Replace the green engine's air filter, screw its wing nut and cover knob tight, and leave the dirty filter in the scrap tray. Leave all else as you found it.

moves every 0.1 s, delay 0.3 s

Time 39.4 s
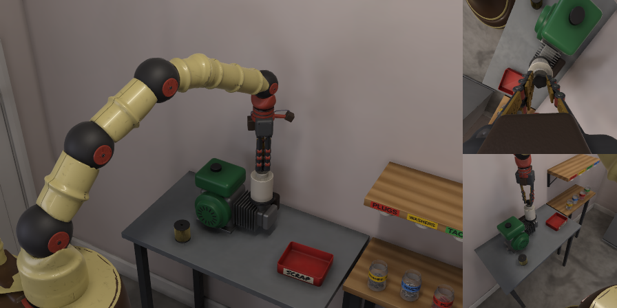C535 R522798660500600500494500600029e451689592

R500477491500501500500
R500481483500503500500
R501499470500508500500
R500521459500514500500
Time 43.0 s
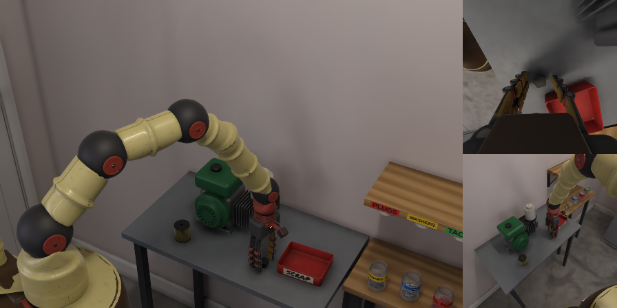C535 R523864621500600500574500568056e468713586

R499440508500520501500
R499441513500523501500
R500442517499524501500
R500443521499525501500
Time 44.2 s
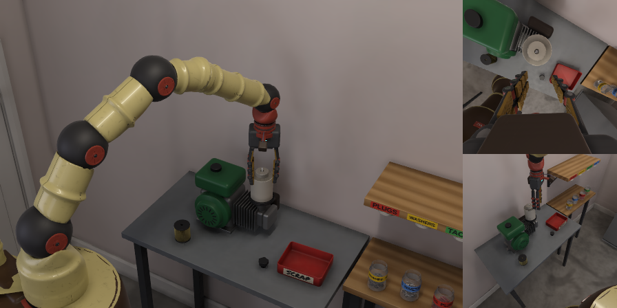C535 R523799647500600500599500489056e451683585

R499525507
R500521500
R500512498501500500500
R499504497
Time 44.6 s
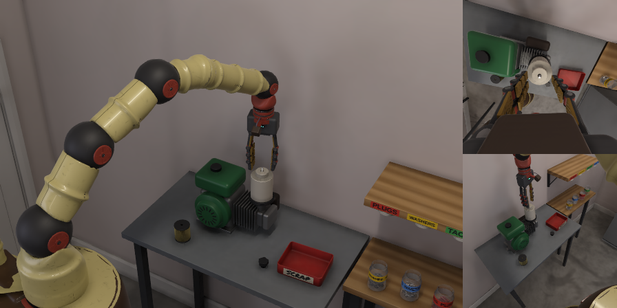C535 R523801660500600499596500472056e451690593

hold
hold
R500499499
Re505503504
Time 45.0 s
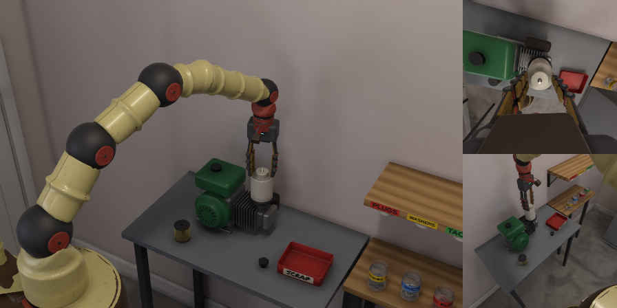C535 R522805660500600499596500472056e453693594

hold
hold
R499498498500500500474
hold
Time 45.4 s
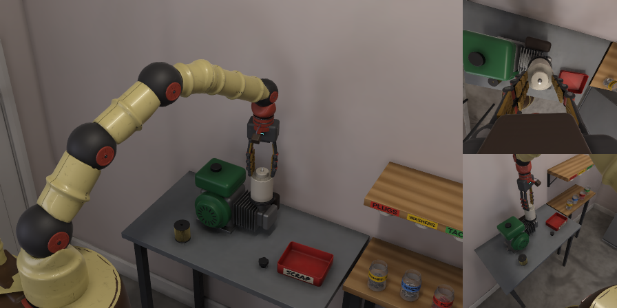C535 R523806661500600499596500472056e453692594

hold
R500499498
hold
hold
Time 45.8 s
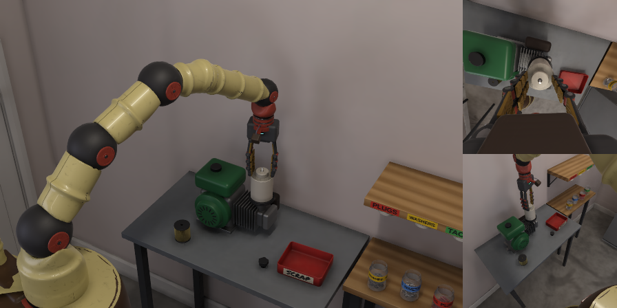C535 R522805661500600499596500472056e453692594

hold
hold
hold
hold
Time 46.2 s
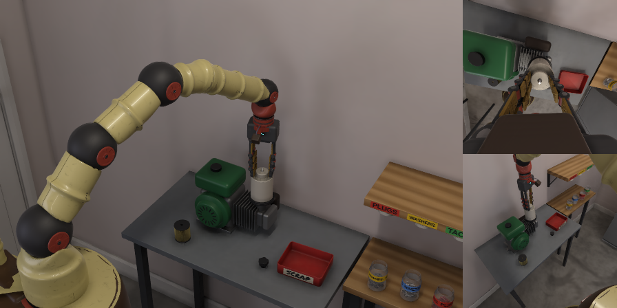C535 R523806660500600499596500472040e453692594

hold
hold
R499497499
R499491499
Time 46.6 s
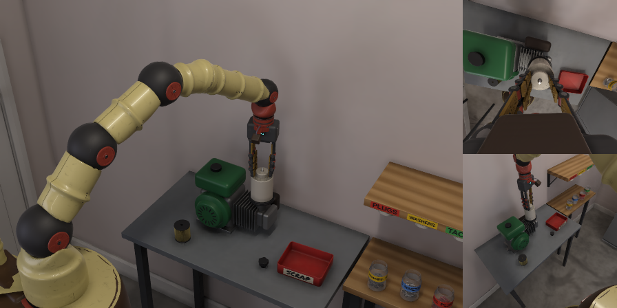C535 R523806660500600499596500472040e453692594

R500483498501500500500
R500470498
R500460498
R500454499
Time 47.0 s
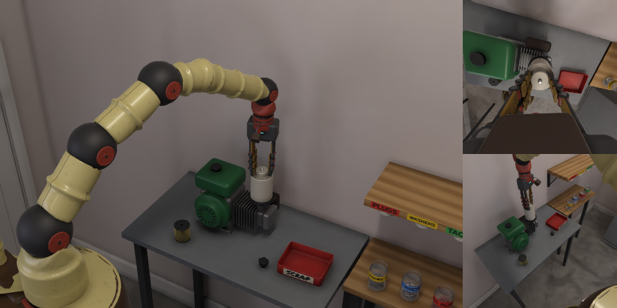C535 R522805661500600499596500472039e453691594

R499455498
R500455499
R500454499
R498457496500501500500
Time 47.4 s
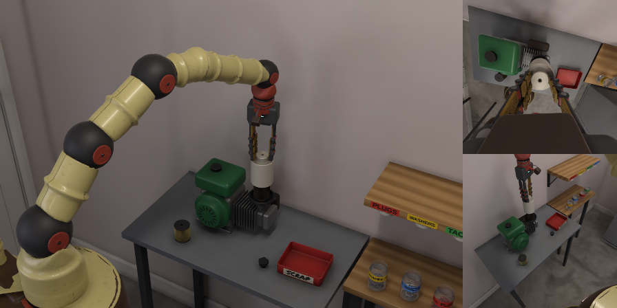C535 R522788660500600500596500472039e450685591

R496461492500502500500
R492478484500504500500
R487500477500505501500
R484523473500507501500
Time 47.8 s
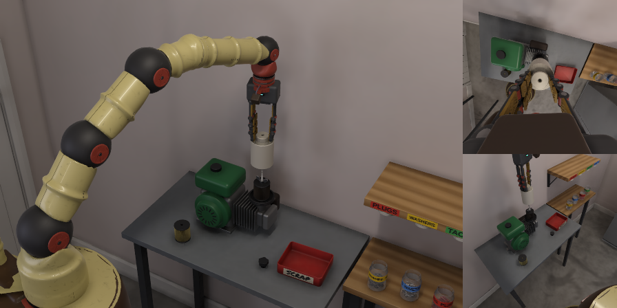C535 R522769660500600500596500471039e447680588

R484538472499510500500
R484549473499511500500
R485552475500511500500
R486553477500511500500
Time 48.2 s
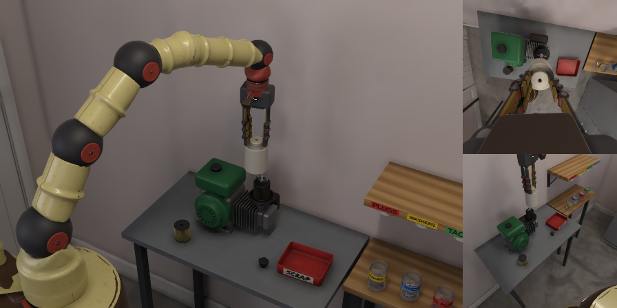C535 R516773651500600500593500463039e442673582

R487554478500511500500
R489555481500511500500
R490556483500511500500
R491556485500510500500
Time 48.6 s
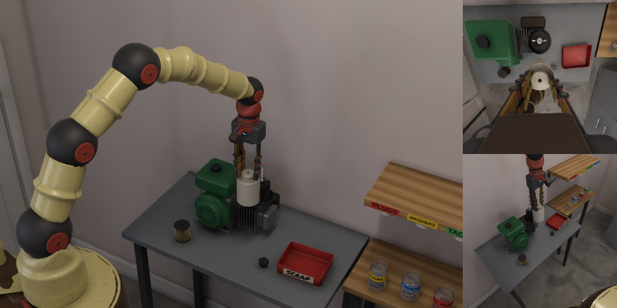C535 R510797641500600500585500448039e442673580

R493556487500510500500
R494555490500509500500
R496551493501508500500
R497539496
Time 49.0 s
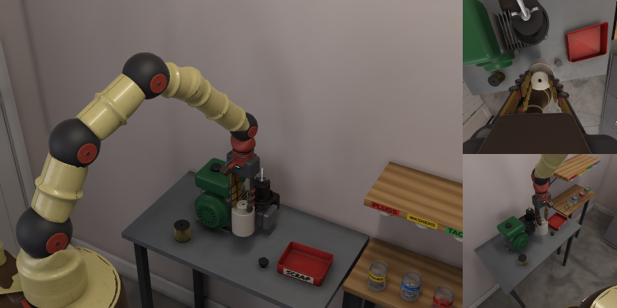C535 R506822634500600500576500435039e446680583

R498527498
R500515499500500499500
R499509499
R499503499
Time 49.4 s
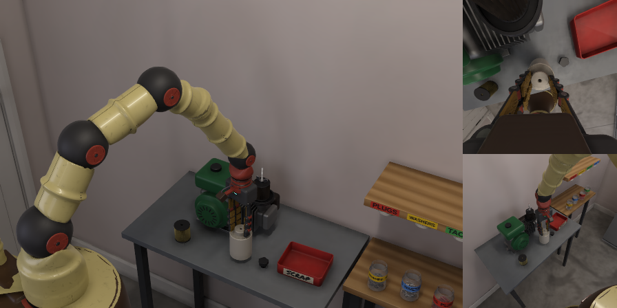C535 R505841632499600500569501428039e453692587

hold
hold
R499501499500500500516
hold
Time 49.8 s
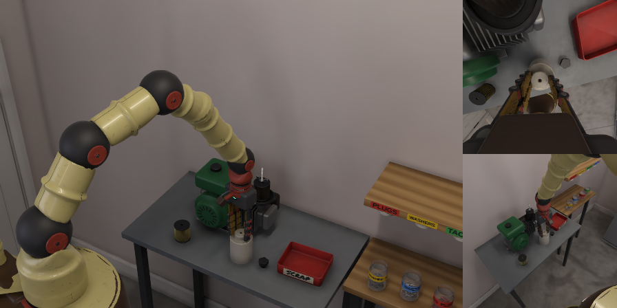C535 R505846632500600500569500428039e454695589

hold
hold
hold
hold
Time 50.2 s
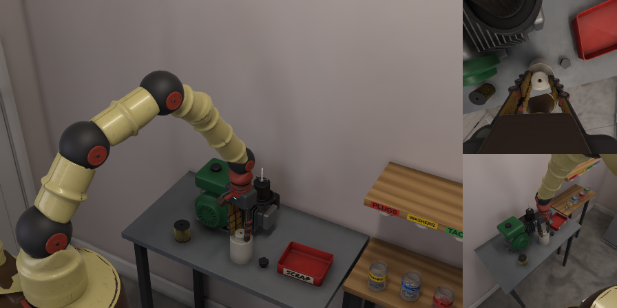C535 R505846632500600500569500428043e454695589

R499495498
R500488498
R500475499500503500500
R500461500500507500500
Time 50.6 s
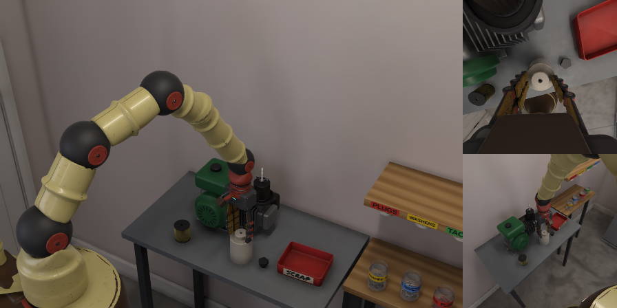C535 R505846632500600500569500428056e454695589

R501451501500520500500
R502448503500537501500
R504448506500549501500
R506449509500553501500
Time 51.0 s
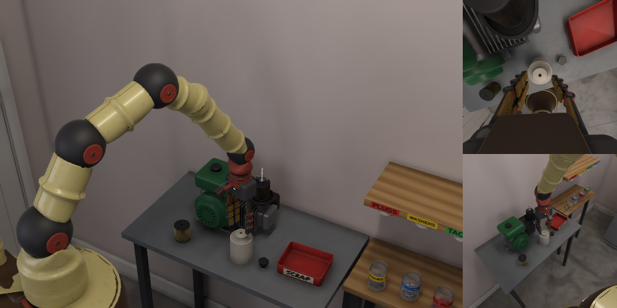C535 R505834632501600500563500422056e451689586

R509451513500553501500
R511453517499552501500
R514457521499552500500
R517461526500552500500
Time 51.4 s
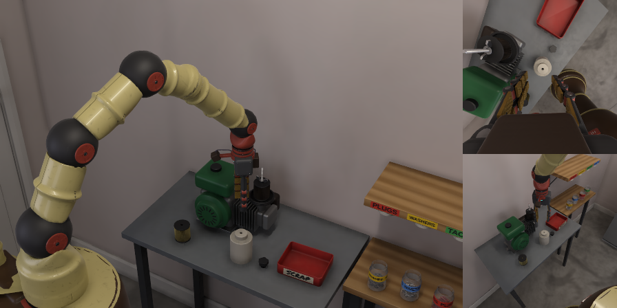C535 R506815635500600501506501400056e445678582

R520471531500552500500
R523485536500553500500
R521503535500549500500
R516521527501542500500
